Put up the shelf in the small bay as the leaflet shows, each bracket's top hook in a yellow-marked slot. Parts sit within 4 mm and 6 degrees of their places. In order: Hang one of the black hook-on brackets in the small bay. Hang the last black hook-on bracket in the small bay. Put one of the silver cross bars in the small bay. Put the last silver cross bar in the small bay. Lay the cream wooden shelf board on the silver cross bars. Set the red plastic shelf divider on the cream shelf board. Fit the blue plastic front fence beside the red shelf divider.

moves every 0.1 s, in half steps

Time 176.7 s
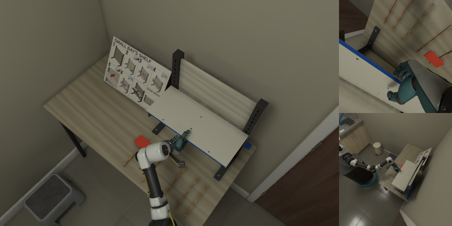C559 R526787392562512578493599490051t515513624i521579625m504579625r487578622l472581609e500792291

R497496492
R485502478
R471506461
R464504452
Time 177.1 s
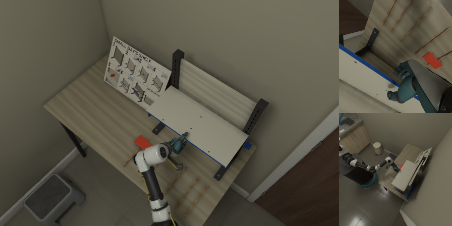C559 R523789389562512578493599490050t515514625i521579625m504579625r488580622l472582609e502795289

R462498450
R460500451500500504500
R454506457501500512500
R446516469503496526500
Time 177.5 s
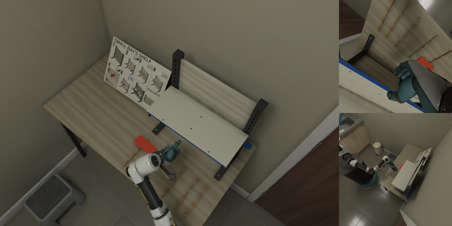C559 R515790380561514578490599490050t515514625i521579625m504579625r488580622l472582609e507799284

R435528480503492540500
R433536494502490550500
R434540506501490556500
R437540514501490558500
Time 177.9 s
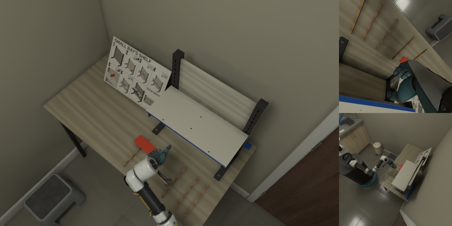C559 R502798378550529581461592491050t515514625i521579625m504579625r488580622l472582609e513797281

R437542516502492560500
R437540512502494562500
R438536508500496563500
R440532504500500561500
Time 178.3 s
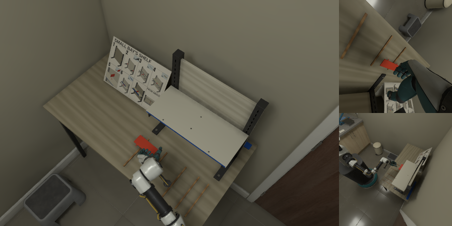C559 R488807381531546583427568489050t515514625i521579625m504580625r488580622l472582609e521793278

R441532499500504561500
R439530494497508559500
R438524488493512559500
R437522482491516558500
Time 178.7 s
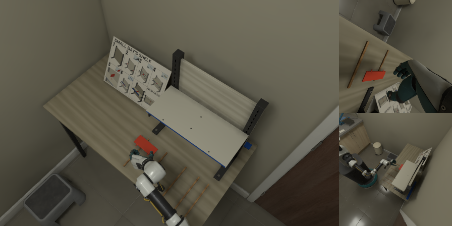C559 R476814380514557581406534493050t515514625i521579625m504580625r488580622l472582609e526792275

R441520477489518556500
R440518475487520554500
R440514473485520554500
R438514472482522553500
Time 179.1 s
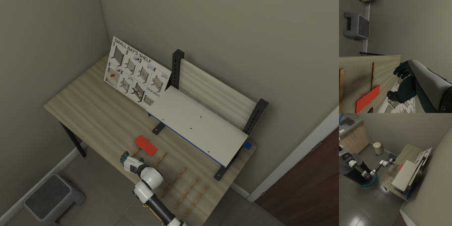C559 R463819376501567574400496505050t515514625i521579625m504580625r488580622l472582609e526795272

R436512472480522551500
R434510472476522549500
R430508472473524546500
R424508473469524542500
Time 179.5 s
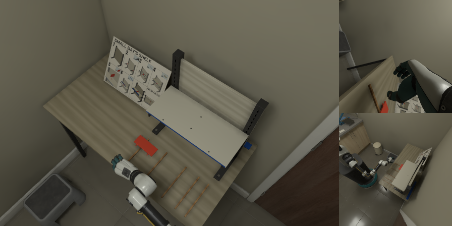C559 R450823370487577563409465524050t515514625i521579625m504579625r488580622l472582609e520806269

R418506476465526539500
R415504478460526535500
R411504479458524532500
R405504480455524528500
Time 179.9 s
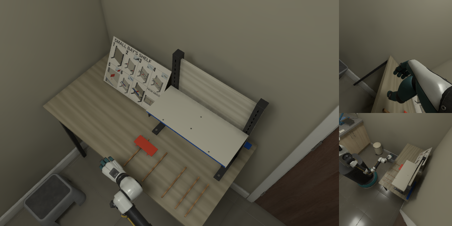C559 R432825365476587544426454550050t515514625i521579625m504579625r488580622l472582609e500819268

R401504482453524526500
R399502482451524524500
R401504482450522522500
R399504480452522522500
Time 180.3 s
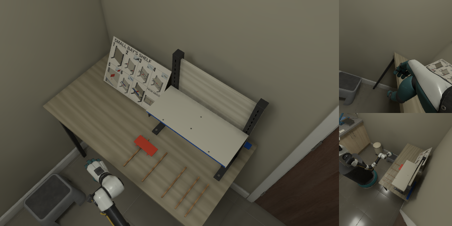C559 R412827361465592518444465575050t515514625i521579625m504580625r488580622l472582609e475823270

R399504480452524520500
R403502480454522518500
R411500481456520518500
R427502483464518515500
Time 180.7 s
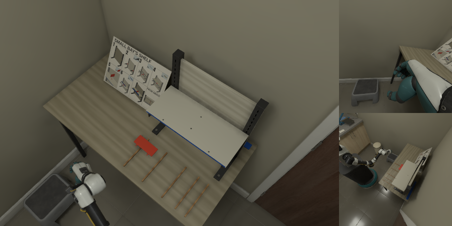C559 R394828358455589496459483589050t515514625i521579625m504579625r488580622l472582609e455820270

R446500489473514511500
R471498492487508506500
R489496495
hold
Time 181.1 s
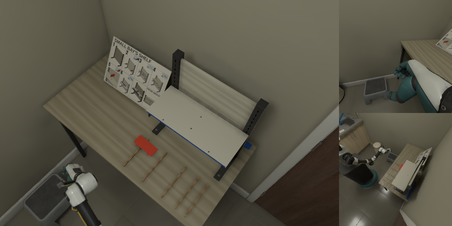C559 R384828355449585486467495594050t515514625i521579625m504579625r488580622l472582609e448818270

hold
hold
hold
R500498498
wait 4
Rt500497500i499505501m500494498r500498499
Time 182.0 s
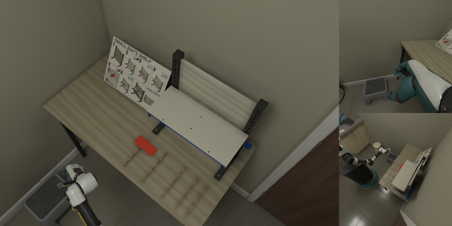C559 R384829355449585486467495594050t515514625i521579625m504579625r488580622l472582609e448818270

Rt500489501i497514501m501479487r500483493l501492500
Rt500480500i495521500m501468469r501468477l504474492
Rt500478498i495520497m502473460r502463454l507457469
Rt501484497i497512497m501485468r502477453l505466454
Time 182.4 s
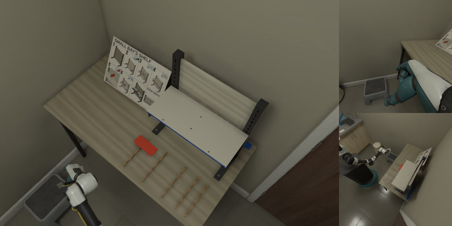C559 R384829355449585486467495594065t515493624i516601625m505546589r489542587l478545591e448818270

Rl502485462
Rm501498493l500499483
Rt500499500m500499494r500501497l501500496
Rm500500495l501500498
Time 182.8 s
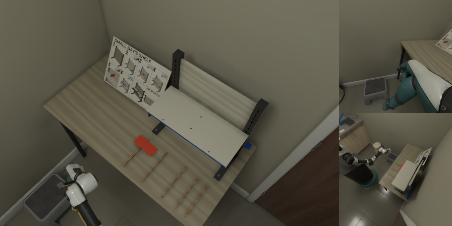C559 R384829355449585487467495594070t515488623i515602625m506543577r490540567l478538563e448818270

hold
hold
Rl500500499
Rl500500499 B505501493
B514504482
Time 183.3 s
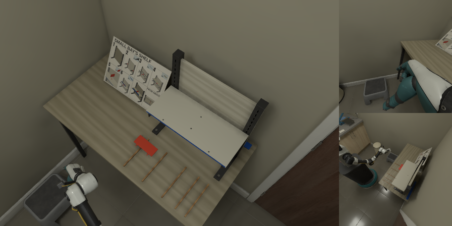C559 R385828356448585487468495594070t515488623i515602625m506544574r490540566l479538561e448818271

Rl500501499 B524506469
B532508458
B539509449
B542510445
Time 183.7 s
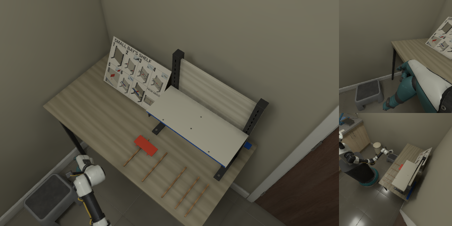C559 R395828370447585493479495598070t515488623i515602625m506544574r490541566l478539560e448818278

B543510442
B541509444
Ri500503499 B538508449
B531507459
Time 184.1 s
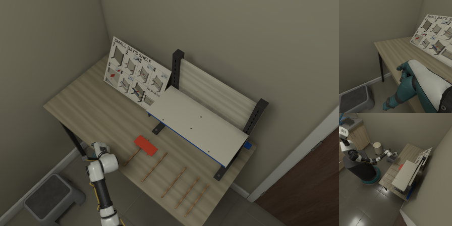C559 R412829388447585501495495600070t515488623i515603625m506544574r490541566l478539560e450818288

B523506469
B514503481
B506502491
B508505488
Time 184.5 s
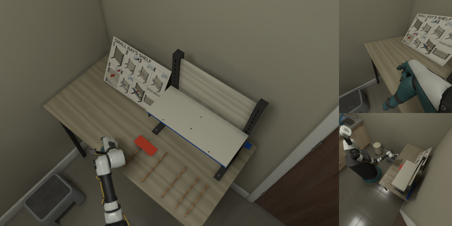C559 R420829394447585505501495600071t515488623i515604624m506544574r490541566l478539560e452818292

B516512475
B527518459
B535523448
B541526440
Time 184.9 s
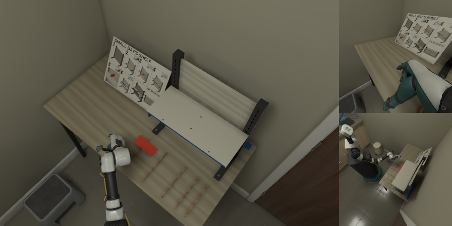C559 R430828400448585511512495599071t515488623i515604624m506544574r490541566l478539560e450818296

B542527437
B540525438
B536522445
B529518456
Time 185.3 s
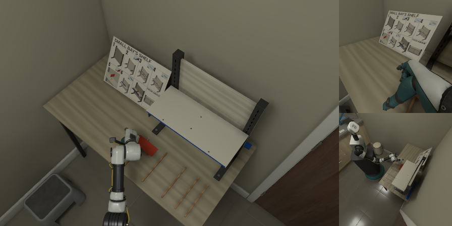C559 R448829410451585520530495595071t515488623i515604624m506544574r490541566l478539560e450818303

B520513470
B509506485
B505506490
B508513479
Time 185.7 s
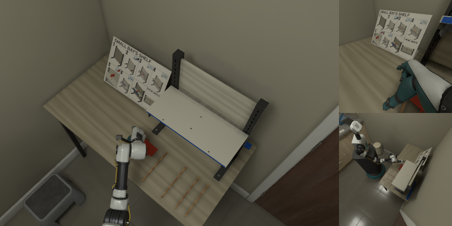C559 R455828411452585523536495593071t515488623i515604624m506544574r490541566l478539560e450818305

B517524462
B525533447
B531540437
B533542432
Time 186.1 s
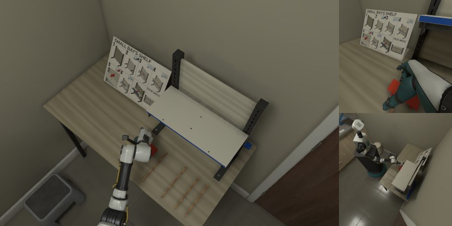C559 R464828411455585528546495588071t515488623i515604624m506544574r490541566l478539560e445818307

R502498500 B532541434
B528536442
B522528453
B514518469
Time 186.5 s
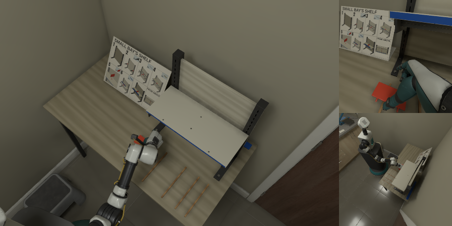C559 R480829410462585536563495577071t515488623i515604624m506544574r490541566l478539560e442818310

B506507486
hold
hold
hold
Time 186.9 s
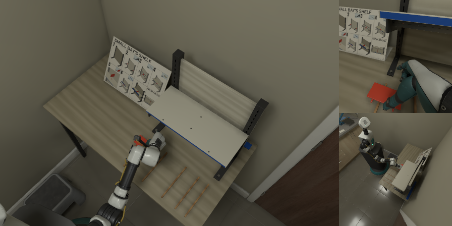C559 R483828408462585538565495576071t515488623i515604624m506544574r490541566l478539560e442818310

hold
hold
R498496500
R500496496
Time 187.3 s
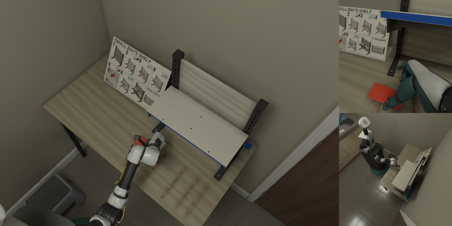C559 R482829409463585537565495576071t515488623i515604624m506544574r490541566l478539560e441818310

hold
hold
hold
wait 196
R496498500t500502501i500499501
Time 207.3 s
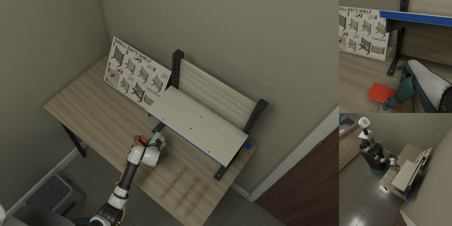C559 R483829408463585538565495576071t515488623i515604624m506544574r490541566l478539560e441818310

R492502501500500502500t500515501i500488501
R486508502500498504500t500516500
R482512500499498504500t500512500i500486495
R482512502499498504500t500507496i499489490
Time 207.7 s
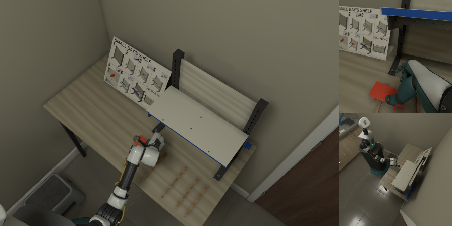C559 R481830409460584537564497576049t515503624i515591625m506544574r490541566l478539560e441818310

R482512502499498504500t500505493i500494492
R482512502i500498494
R482512500500498504500t500502495i500500498
R484512502500498504500t500502499i500498499
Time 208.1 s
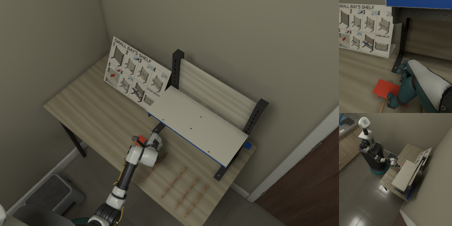C559 R478833409458583536564498577040t515508618i515584616m506544574r490541566l478539560e439819310

R486514502499498504500t498502497i500500499
R488516501t500501497
R492516499i500501500
R496518499
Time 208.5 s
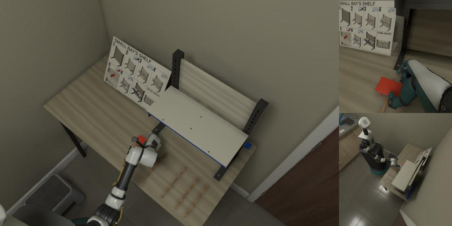C559 R475837410456582535563501578038t515510614i515583614m506544574r490541566l478539560e438820309

R498518498
R498518500
R498518500
R496518499
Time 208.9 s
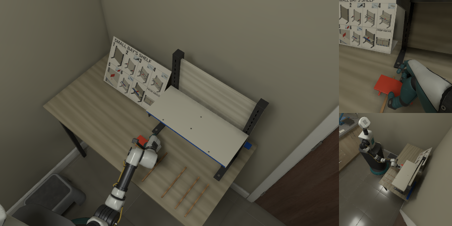C559 R476841410456582535563500578038t515510614i515584615m506544574r490541566l478539560e437820309

hold
R498500498
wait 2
R498496500
R498498500
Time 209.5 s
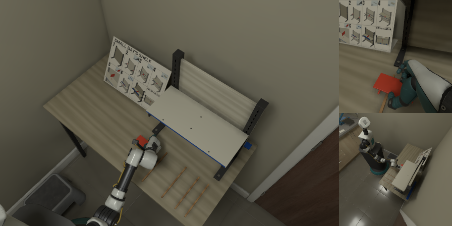C559 R475843410456582535563501578038t515510614i515584615m506544574r490541566l478539560e437821308

R498506498
R498516498
R500520496
R500518498
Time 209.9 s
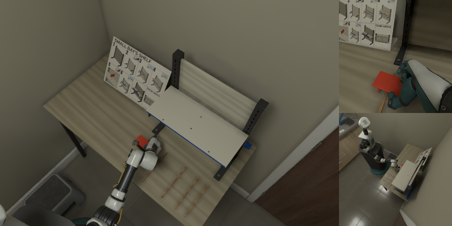C559 R476847409456582535563501578038t515510614i515584615m506544574r490541566l478539560e437821308

R500514498502500502500
R498512498
R500508496
R498506498t500504496i500495493
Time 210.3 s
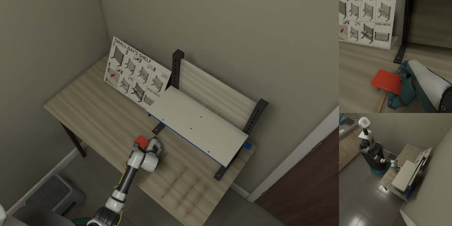C559 R476850409455582536563500578038t515510614i515584615m506544574r490541566l478539560e437822307

R498504498t501505493
R498502498t501505494i501495494
R498500498t500500501i500500501
R498500498t499502503i500496501m500500499r500500498l501500499
Rm500500497r500500497l501500497
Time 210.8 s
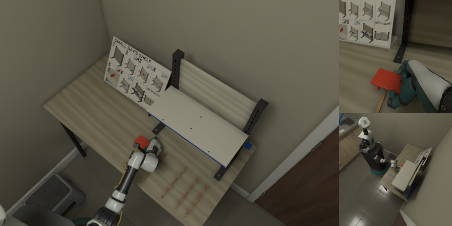C559 R476851409455582536563500578032t516514611i516579610m506544574r490541566l479539560e437822307

Rt499504500i500496499
R498498500m500500497r500500497
R498496498m500500497l500501498
R498492498r500501498
R498488498
